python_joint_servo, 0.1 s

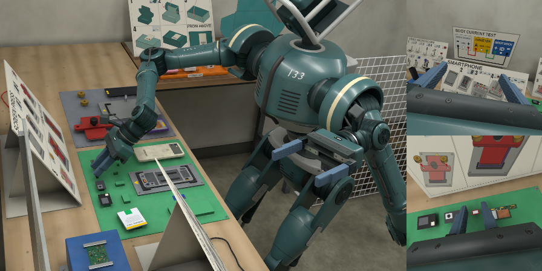R joints 72 40 -89 98 -147 72 82, 592 -202 32, 65 -15 -75, -23 -97 0, 29. L joints 6 50 37 140 -129 70 13, 432 383 356, 99 -3 -11, -4 -99 -13, 110. Torso joints 340. Base. Camera 1058 868 862, -53 -67 -51, -82 57 10
right.servo_j([1.257, 0.704, -1.548, 1.715, -2.565, 1.254, 1.429])
right.gripper.move(0.029)
left.servo_j([0.104, 0.881, 0.652, 2.443, -2.243, 1.218, 0.226])
left.gripper.move(0.110)
torso.move(0.340)
base.move(0.000, 0.000, 0.000)

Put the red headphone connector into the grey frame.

right.servo_j([1.247, 0.701, -1.551, 1.708, -2.576, 1.247, 1.434])
